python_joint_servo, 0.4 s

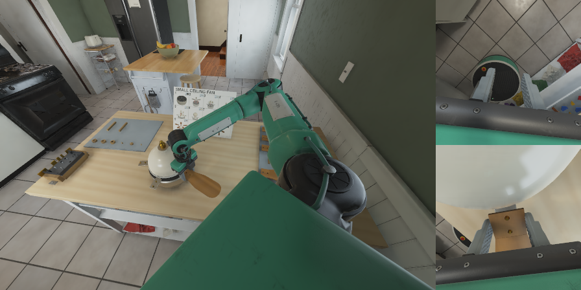R joints 87 54 -108 120 -103 73 59, 473 -245 102, 1 -1 -100, 16 -99 1, 51. L joints 95 121 -81 131 97 -102 -99, 246 556 299, 0 1 -100, 94 -35 0, 42. Torso joints 743. Base. Head -47 45. Camera 110 -58 677, 48 -52 -71, -73 -68 0
right.servo_j([1.520, 0.947, -1.894, 2.096, -1.798, 1.278, 1.032])
right.gripper.move(0.051)
left.servo_j([1.654, 2.105, -1.408, 2.291, 1.689, -1.773, -1.734])
left.gripper.move(0.042)
torso.move(0.743)
base.move(0.000, 0.000, 0.000)
head.move(-0.821, 0.786)

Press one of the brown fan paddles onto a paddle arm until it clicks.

right.servo_j([1.524, 0.949, -1.888, 2.093, -1.782, 1.282, 1.022])
right.gripper.move(0.069)
left.servo_j([1.653, 2.104, -1.411, 2.290, 1.687, -1.771, -1.733])
